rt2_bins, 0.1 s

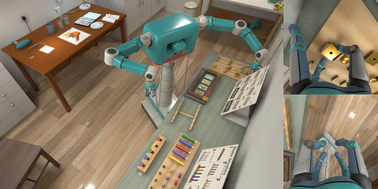R 362 -393 161, 0 -1 -100, -99 -12 0, 36, tips 0 -24 123, 25 0 123, 0 25 123, -25 0 123. L 506 557 28, 4 2 -100, 37 -93 0, 41, tips 0 28 123, 90 0 114, 0 -27 123, -95 0 109. Base. Camera 1161 -838 1246, -58 27 -77, 46 88 -4

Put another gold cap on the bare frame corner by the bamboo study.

0 128 128 128 128 128 128 182 128 128 128 128 128 128 128 128 128 128 128 128 128 128 128 128 128 128 187 128 126 128 129 128 127 128 130 128 128 128 128 128 128 128
